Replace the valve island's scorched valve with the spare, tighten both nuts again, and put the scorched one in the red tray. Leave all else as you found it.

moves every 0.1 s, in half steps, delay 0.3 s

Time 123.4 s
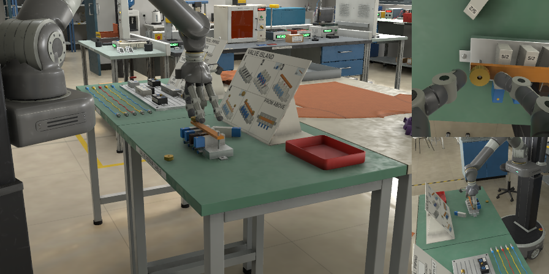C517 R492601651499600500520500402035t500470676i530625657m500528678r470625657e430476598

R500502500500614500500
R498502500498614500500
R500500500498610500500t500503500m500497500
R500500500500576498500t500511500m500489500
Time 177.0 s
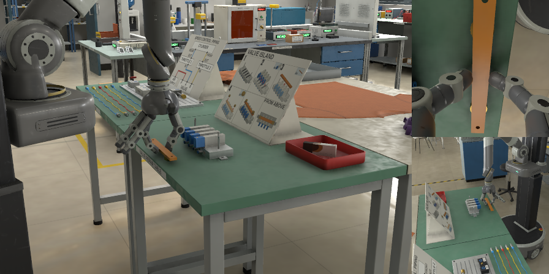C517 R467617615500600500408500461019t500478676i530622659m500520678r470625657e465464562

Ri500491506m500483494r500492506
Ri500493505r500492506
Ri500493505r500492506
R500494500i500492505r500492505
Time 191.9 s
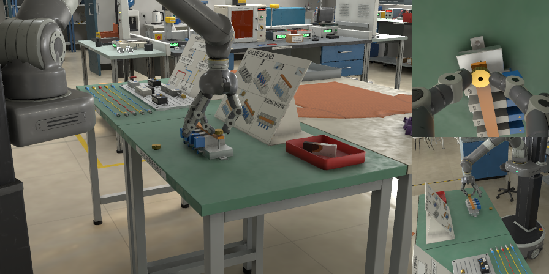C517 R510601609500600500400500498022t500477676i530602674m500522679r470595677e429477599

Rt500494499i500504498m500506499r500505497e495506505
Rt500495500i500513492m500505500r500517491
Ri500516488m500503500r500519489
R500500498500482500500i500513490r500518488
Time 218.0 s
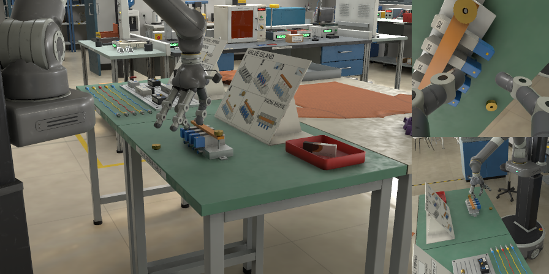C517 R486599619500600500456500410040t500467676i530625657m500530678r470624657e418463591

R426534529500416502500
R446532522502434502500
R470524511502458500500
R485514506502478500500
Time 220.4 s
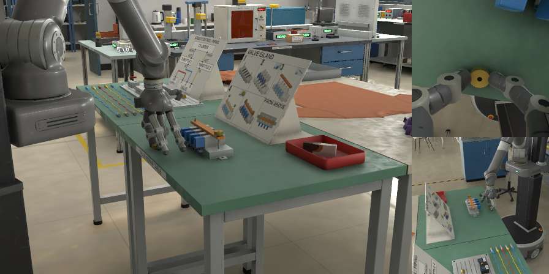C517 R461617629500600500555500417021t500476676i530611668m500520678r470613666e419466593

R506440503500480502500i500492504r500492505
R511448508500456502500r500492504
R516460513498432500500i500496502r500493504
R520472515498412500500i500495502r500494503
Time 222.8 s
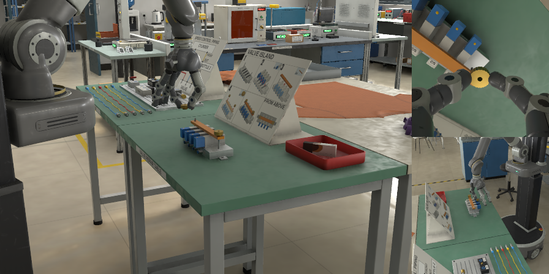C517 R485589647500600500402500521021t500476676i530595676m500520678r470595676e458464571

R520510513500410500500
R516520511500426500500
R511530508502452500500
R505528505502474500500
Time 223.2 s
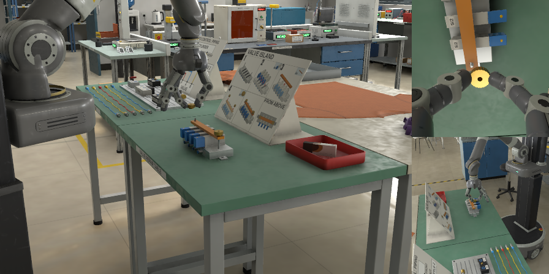C517 R490590650500600500410499456021t500476676i530595676m500520678r470595676e468471569

R502522502
R498512500
hold
R500500500500500500500
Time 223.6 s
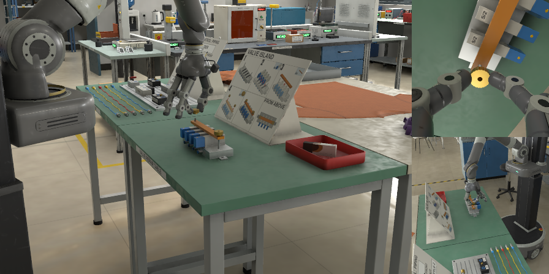C517 R492597651499600500429499430021t500476676i530595676m500520678r470595676e471475570

hold
hold
R500500498
R500504498
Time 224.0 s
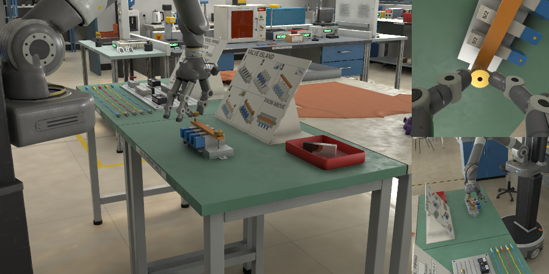C517 R492597651499600500429499430021t500476676i530595676m500520678r470595676e471476570

R502506498
R500508500
R500510500
R500510500500498500500
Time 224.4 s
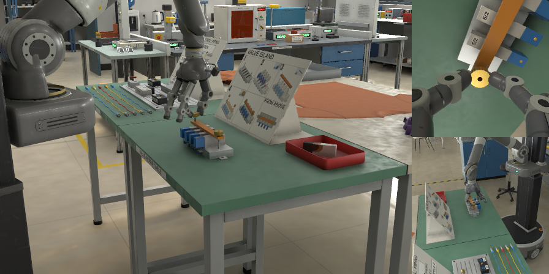C517 R492598651499600500429499430021t500476676i530595676m500520678r470595676e472476570

R500508500
R500508500
hold
hold
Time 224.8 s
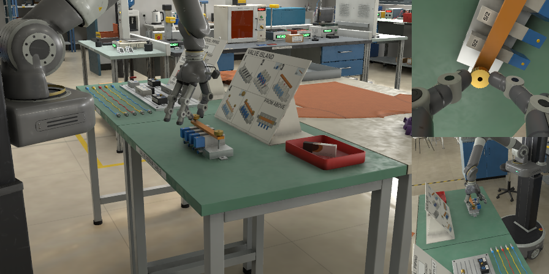C517 R492600651499600500430499429021t500476676i530595676m500521678r470595676e472477571

hold
R502502498500544500500t500509497m500485495
R502502500498588500500r500499500
R502500500498602500500
R502500498500606498500
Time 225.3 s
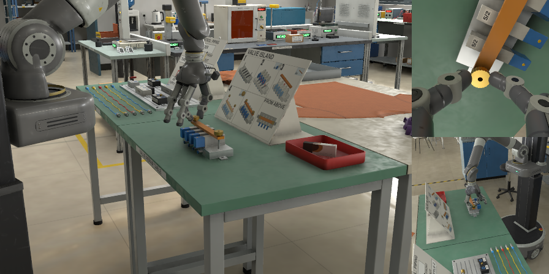C517 R492601651499600500421499439021t500477676i530595676m500521678r470595676e471477572

R502500498500606498500t500509497
R502500500498606500500
R502500500498606500500
R502500498500606500500
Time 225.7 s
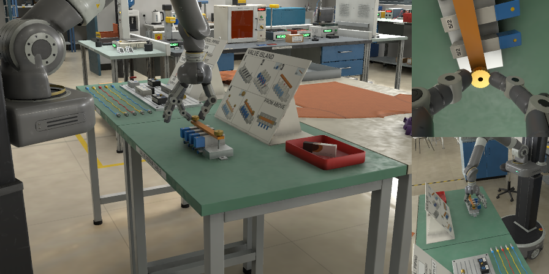C517 R492601651499600500400499504021t500477675i530595676m500521678r470594676e466474575

R500500498500608500500
R502500498498608500500
R502500500498610500500
R500500498500610500500
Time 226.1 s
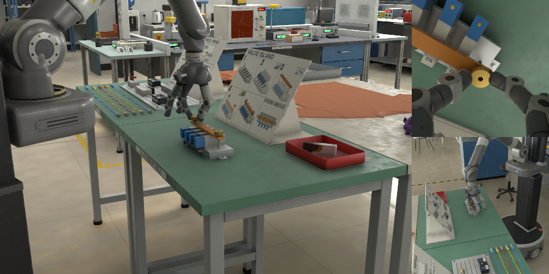C517 R492601651499600500435499576021t500477675i530595676m500521678r470594676e460472579

R500500498500610498500
R502500500498612500500
R500500500498612500500
R500500498500610500500
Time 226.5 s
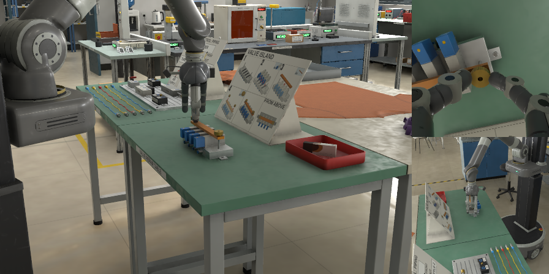C517 R492601651499600500524500597021t500477675i530595676m500521678r470594676e453471583

R500498498500610500500
R500500500500612500500
R500500500498614500500
R500498500498616500500
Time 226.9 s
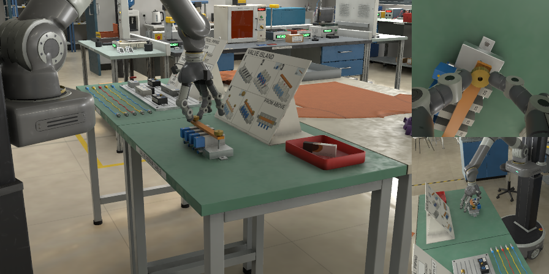C517 R492601651499600500589501545021t500477676i530595676m500521678r470594676e446471588

R500500500500616498500
R500498500500614498500
R500498500500614500500
R502500500500616500500
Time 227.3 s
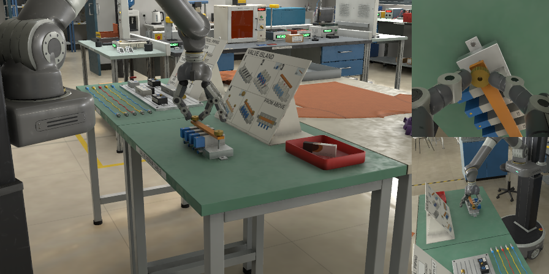C517 R492601651499600500595501469021t500476676i530595676m500520678r470594676e438472593

R500498500500616500500
R500498500498616500500
R500498500498616500500
R502498500500616498500
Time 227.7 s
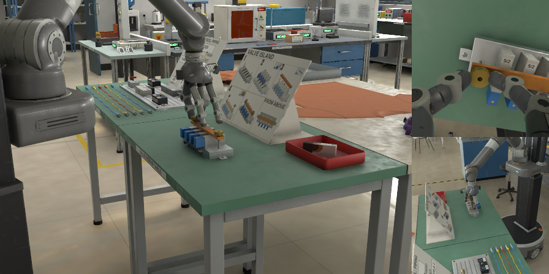C517 R492601651500600500536500407021t500477676i530595676m500520678r470594676e429476598

R502498500500616500500
R502498500500614500500
R502498500498612498500m500485494
R500498500498586498500t500504499m500492498
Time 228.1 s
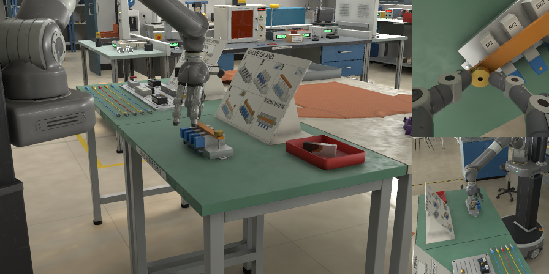C517 R492601651499600500440500420021t500477676i530595676m500521678r470594676e421482604

R500500500500544500500t500499500m500499500e480520511
R500498500500516500500t500498500m500501500
Rt500497500m500502500
Rt500496500m500503499
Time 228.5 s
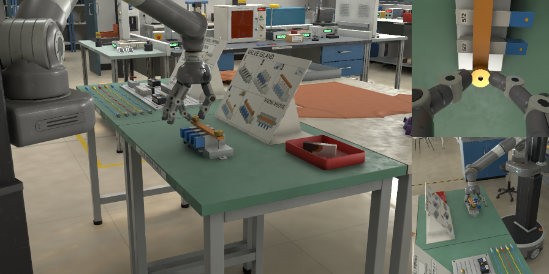C517 R492601651500600500405500469021t500477676i530595676m500522679r470594676e414488608

R500502498t500495500i500510495m500506499r500510495
Rt500496500i500519489m500505499r500517491
Ri500520488m500503500r500517491
R500500498500490500500i500518488r500516489
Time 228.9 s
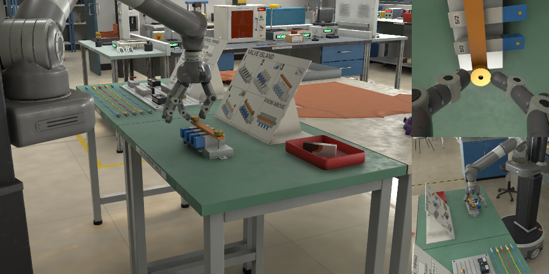C517 R492600651500600500404500473030t500473676i530597675m500526679r470596675e414488608

R500500498500448500500t500499500i500511492r500514489
R500500500500408500500i500508494r500511491
R502498500500394500500
R500500500500392500500i500503497r500504497
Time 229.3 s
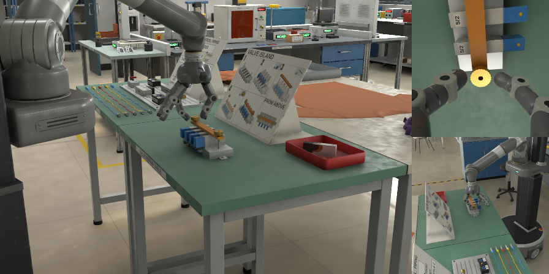C517 R492601651500600499407500464035t500470676i530618662m500529678r470615665e415487607

R500500500500390502500i500501499
R500498500500390502500
R500498500502392500500
R498500500502392500500
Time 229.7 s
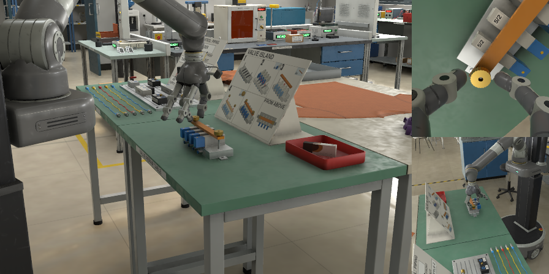C517 R492601651500600499472500404036t500470676i530624657m500529678r470625657e423480603

R500498500500392500500
R500498500500392500500
R500500500500392500500
R500500498500392502500
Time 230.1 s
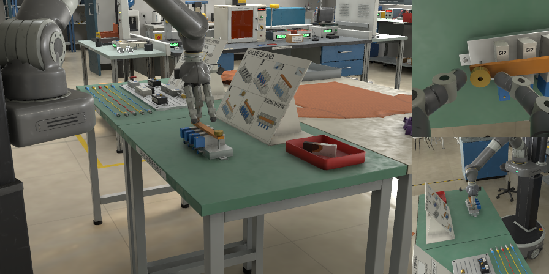C517 R492601651500600500544500410036t500470676i530625657m500529678r470625657e431475597

R500500500500392502500
R500500500500392500500
R500498500500392500500
R500498500500392500500
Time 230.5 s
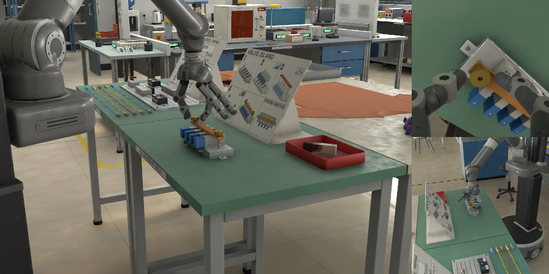C517 R492601651500600500599500484036t500470676i530625657m500529678r470625657e439472592

R502500500500392500500
R500500498500392502500
R500500498500390502500
R500500500500392500500
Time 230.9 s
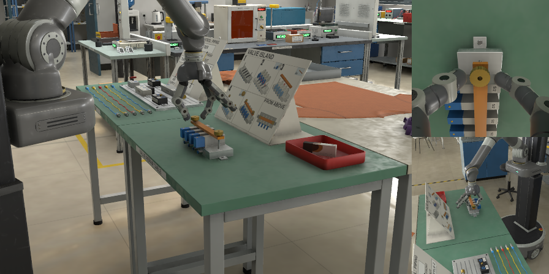C517 R492600651500600500584500554036t500470676i530625657m500529678r470625657e447471587

R500500500500392500500
R500500500500392500500
R502500500500392500500
R500500500500392500500
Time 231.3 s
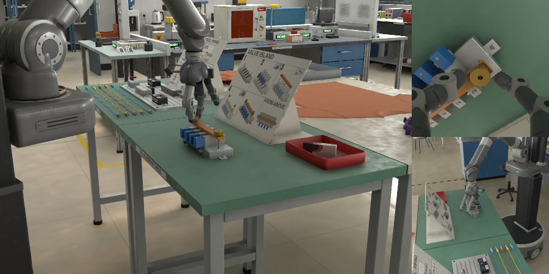C517 R492600651500600500515500599036t500470676i530625657m500529678r470625657e454471583

R500500500500392500500
R500500498500392500500
R500500498500392500500
R500500500500392500500
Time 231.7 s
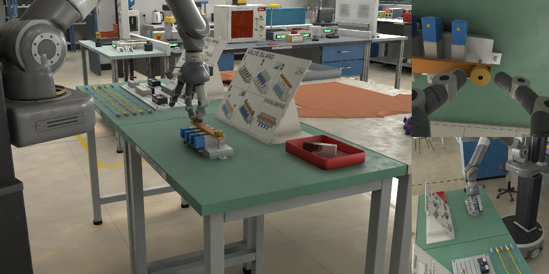C517 R492600651500600500437500577036t500470676i530625657m500529678r470625657e461472578

R500500500500394500500
R500500500500396500500
R500500500500396500500
R500500500500400500500t500503500m500496500
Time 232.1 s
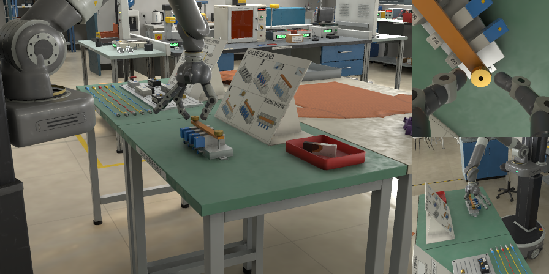C517 R492600651500600500400500504036t500470676i530625657m500529678r470625657e467474574

R500500500500432500500t500512500m500487500
R500500500500468500500t500512500m500487500
Rt500501500m500498499
Rt500501498i500497502m500493496r500497503
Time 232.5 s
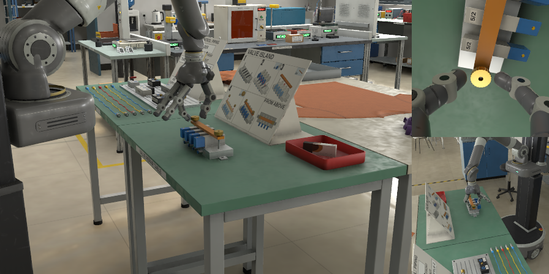C517 R492600651500600500427500432028t500473676i530625657m500525679r470625657e471477571

Rt500505497i500493506m500487494r500493506
R500500500500500500500t500508496i500493506m500485494r500493506
Ri500492506r500492506
R500498502500506500500t500509497i500492506m500485495r500492506
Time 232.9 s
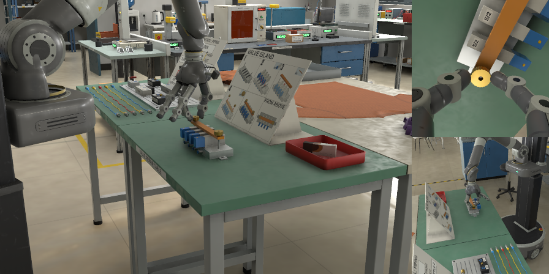C517 R492601651500600500430500429024t500475676i530622659m500522678r470622659e471477571

R500498502500542500500i500492506r500492506
R500498500500582500500i500492505r500492505
R500498500500602500500i500492505r500492505
R500498500500606500500i500492505r500492505
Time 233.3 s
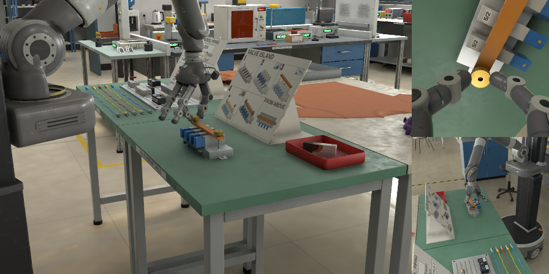C517 R492601651500600500426500433023t500476675i530613666m500522678r470614666e471476572

R500498500500606500500i500492505r500492505
R502500500500606500500
R502500500500606500500
R502498500500606500500
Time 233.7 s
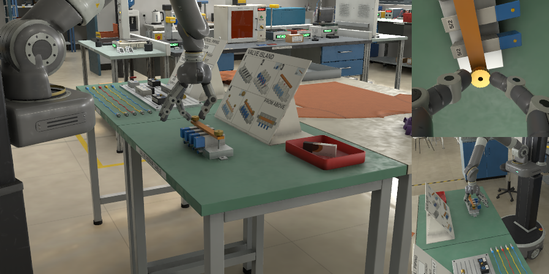C517 R492601651500600500401500514023t500476675i530603673m500522678r470603673e465474575

R502500500500606500500
R502500500500608500500
R502498500500610500500
R502500500500610500500
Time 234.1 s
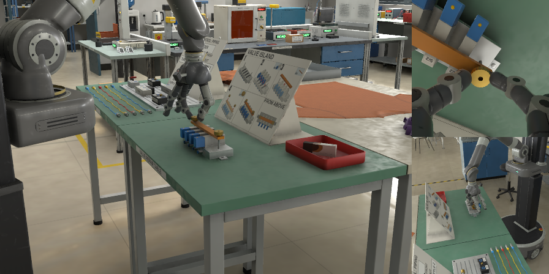C517 R492601651500600500443500582022t500476675i530599675m500522678r470600675e459472579

R502500500500610500500
R502500500500610500500
R502500500500610500500
R502500498500610500500
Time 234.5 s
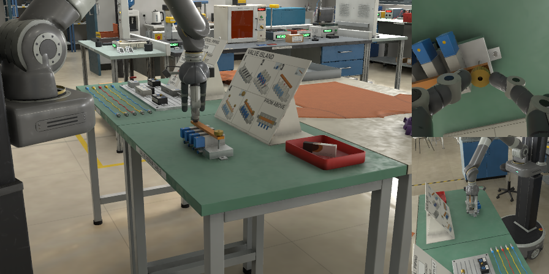C517 R492601651499600500513500599022t500476675i530599675m500522678r470600675e453471583

R500500498500612500500
R500500498500612500500
R500500498498614500500
R500500498498616500500
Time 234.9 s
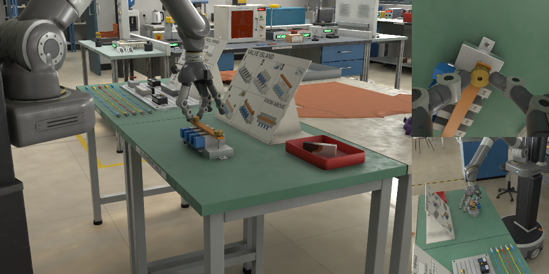C517 R492601651499600501583500555022t500476675i530599675m500521678r470600675e446471588

R500500498500616498500
R500500498500616498500
R500500500500616500500
R500500500500616500500
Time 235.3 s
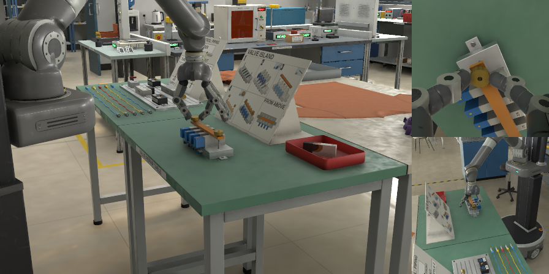C517 R492601651500600500592500460022t500476675i530599675m500521678r470600675e438473593

R500500500500616500500
R500500500498616500500
R500500500498616500500
R500500500500616498500
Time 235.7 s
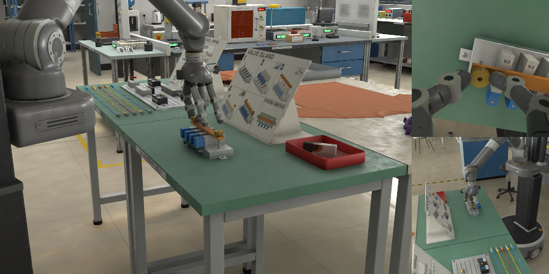C517 R492601651500600501536501407022t500476675i530599675m500521678r470600675e429476599

R500500500500616498500
R500500500498616500500
R500500500498614500500t500508498m500487496r500499500
R500500500500584500500t500504499m500494498e468534521
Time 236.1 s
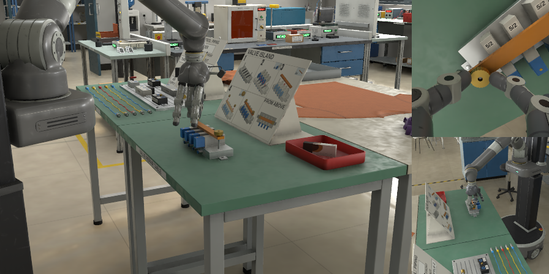C517 R492601651500600500449500414022t500476675i530599675m500522678r470600675e420482604

R502500500500542500500t500499500m500500499r500501500
R502500500500514500500t500498500m500502500r500501500e489514508
Rt500497500m500502500
Rt500495500m500503500
